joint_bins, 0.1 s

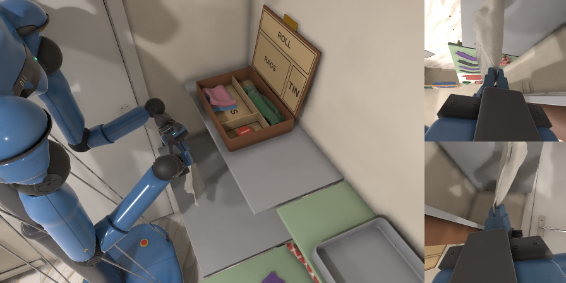R joints -19 -13 130 25 -79 115, 411 -1 339, 40 59 -70, -91 16 -39, 2. L joints -10 -10 124 31 -87 118, 424 36 307, 31 -58 -76, 95 26 19, 9. Torso joints 839. Base. Camera 303 -669 1196, 20 63 -75, 93 -36 -5

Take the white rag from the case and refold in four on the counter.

127 131 129 124 121 129 0 131 128 124 137 130 120 14 128 128 128 128
